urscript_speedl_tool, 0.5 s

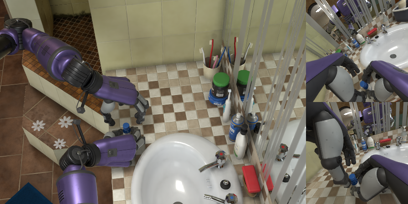R -170 1567 1057, 9 64 77, 99 -1 -11, 27, tips 26 55 217, 41 107 219, 12 108 219, -18 75 98, -39 73 89. L -172 1475 1064, 0 100 0, -98 0 -18, 85, tips 27 -28 218, 41 -140 220, 11 -138 219, -17 -70 116, -37 -68 104. Camera 2458, -3 79 62, 100 4 0

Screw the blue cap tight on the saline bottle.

speedl(in_tool([0.000, 0.000, 0.000, 0.00, 0.00, 0.00]), a=5) # right
rq_move(237) # right
set_thumb([0.000, 0.000, 0.000]) # right
set_index([0.000, 0.000, 0.000]) # right
set_middle([0.000, 0.000, 0.000]) # right
set_ring([0.000, 0.000, 0.000]) # right
set_little([0.000, 0.000, 0.000]) # right
speedl(in_tool([0.002, 0.001, 0.009, 0.00, 0.01, -0.06]), a=5) # left
rq_move(183) # left
set_thumb([0.000, -0.026, 0.000]) # left
set_index([0.000, 0.043, 0.000]) # left
set_middle([0.000, 0.039, 0.000]) # left
set_ring([0.000, 0.000, 0.000]) # left
set_little([0.000, 0.000, 0.000]) # left
